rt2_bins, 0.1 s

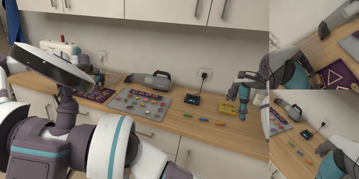R 384 -633 234, 0 0 -100, 100 0 0, 119, tips 21 -14 152, 30 130 154, 6 130 155. L 782 111 38, 1 -3 -100, -97 22 -2, 12, tips 21 -36 153, 23 -83 154, 9 -56 79. Base. Camera -274 -297 623, 87 13 -48, 16 -99 3

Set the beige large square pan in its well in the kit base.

0 128 128 128 128 128 128 0 128 128 128 128 128 128 128 128 128 128 128 127 128 128 128 255 128 129 129 128 127 129 128 128 128 128 128 128
